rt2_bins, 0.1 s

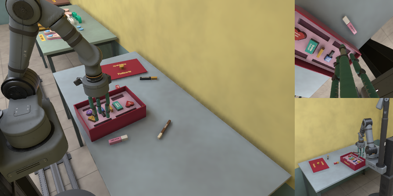R 332 70 112, 0 1 -100, -15 -99 -1, 43. Base. Camera 152 -615 755, 41 66 -63, 85 -53 0

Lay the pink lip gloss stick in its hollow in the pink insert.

0 133 109 128 128 128 128 169 128 128 128
